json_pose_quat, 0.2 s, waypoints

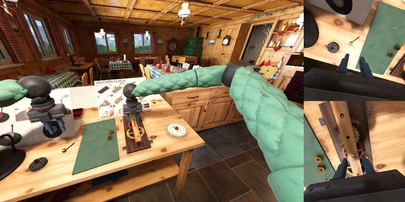R 704 52 75, 0 0 -100, 20 -98 0, 42. L 573 394 152, 0 0 -100, 31 -95 0, 32. Base. Camera 152 -5 497, 89 -10 -45, -10 -99 0
{"right": {"position": [0.704, 0.052, 0.075], "rotation": [0.000, -0.995, -0.099, 0.000], "gripper": 0.042}, "left": {"position": [0.573, 0.394, 0.152], "rotation": [0.000, 0.988, 0.154, 0.000], "gripper": 0.032}, "base": [0.000, 0.000, 0.000]}

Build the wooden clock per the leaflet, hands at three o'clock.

{"right": {"position": [0.704, 0.052, 0.076], "rotation": [0.000, -0.995, -0.100, 0.000]}}
